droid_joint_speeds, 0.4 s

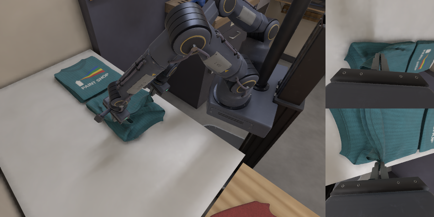R joints -60 78 0 65 -40 55 7, 407 266 106, 38 -8 -92, 90 -19 39, 5. L joints 46 32 6 96 3 26 -151, 460 486 106, 38 -8 -92, 90 -19 39, 4. Torso joints 571. Base. Camera 15 821 756, 34 -57 -75, -86 -52 0

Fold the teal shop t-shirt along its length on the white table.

[-0.16, 0.09, -0.10, 0.09, -0.08, -0.11, 0.25, 0.94, 0.48, 0.09, 0.41, 0.14, -0.02, -0.23, -0.22, 0.99, 0.000, 0.000, 0.000, 0.000]
